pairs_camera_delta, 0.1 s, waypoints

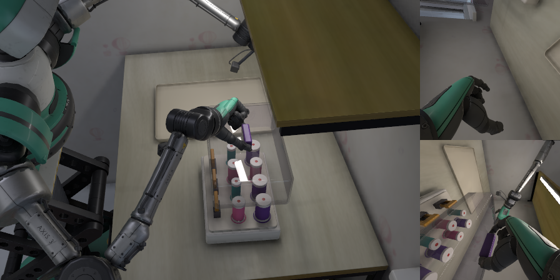R 80 -12 1003, 73 44 53, -7 -72 69, 37, tips 15 10 124, 15 79 125, 6 45 63, -10 43 56, -22 42 51. L 276 -188 1285, 71 19 68, -44 -63 64, 53, tips 15 0 124, 15 -93 125, 6 -43 74, -10 -41 66, -21 -39 60. Base. Camera 946, -3 -70 -71

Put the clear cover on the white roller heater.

R: position x=-18 y=+20 z=+13 rotation rx=-0.8 ry=-0.7 rz=-0.7 grip=-15 thumb thumb_x=+0 thumb_y=+22 thumb_z=-3 index index_x=+2 index_y=-21 index_z=-4 middle middle_x=+0 middle_y=+0 middle_z=+0 ring ring_x=+0 ring_y=+0 ring_z=+0 little little_x=+1 little_y=-1 little_z=+0 | L: position x=+0 y=+1 z=+1 grip=-1 thumb thumb_x=+0 thumb_y=+0 thumb_z=+0 index index_x=+0 index_y=+0 index_z=+0 middle middle_x=+0 middle_y=+0 middle_z=+0 ring ring_x=+0 ring_y=+0 ring_z=+0 little little_x=+0 little_y=+0 little_z=+0 | base forward=+0 left=+0 turn_left=+0.0
